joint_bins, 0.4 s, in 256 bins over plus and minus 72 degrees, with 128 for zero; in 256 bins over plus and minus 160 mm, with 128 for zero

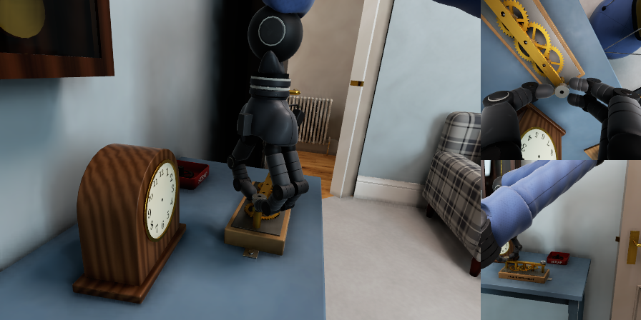R joints 118 22 -114 125 -65 14 40, 585 -14 80, 0 0 -100, -87 49 0, 23, tips 0 -24 159, 15 22 160, -15 22 160. Torso joints 540. Base. Camera 443 401 299, 38 -87 -32, -91 -42 7

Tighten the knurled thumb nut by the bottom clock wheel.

131 127 124 128 132 129 63 20 128 132 128 128 123 128 128 123 128 128 128 128 128
